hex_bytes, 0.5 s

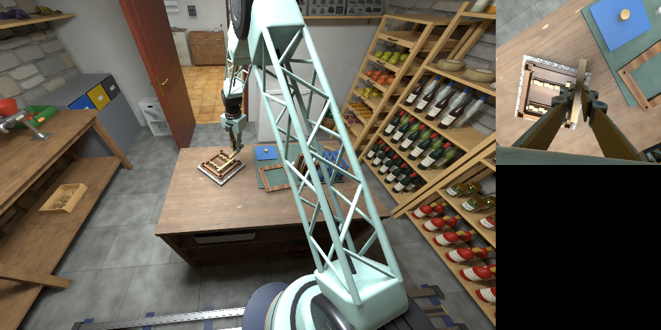R -73 699 796, 2 100 0, 84 -2 -54, 15. Base. Head -5 47. Camera 1707, 0 73 69, 100 0 0

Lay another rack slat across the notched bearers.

4ED4DEA937ED80D977FFF800800800800800
